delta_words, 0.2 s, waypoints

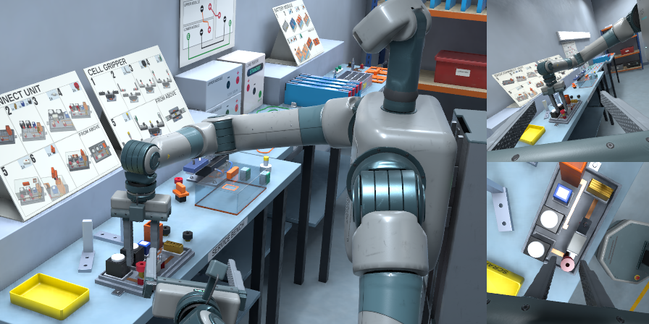R -203 798 1419, 0 100 0, 99 0 -12, 45. L -65 595 1059, -11 7 99, 98 18 10, 128. Base. Camera 868, 2 36 93, 100 -4 0

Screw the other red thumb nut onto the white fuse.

R right 10 up 60 away 100 ccw 26 L away 1 tipaway 0 B500499500
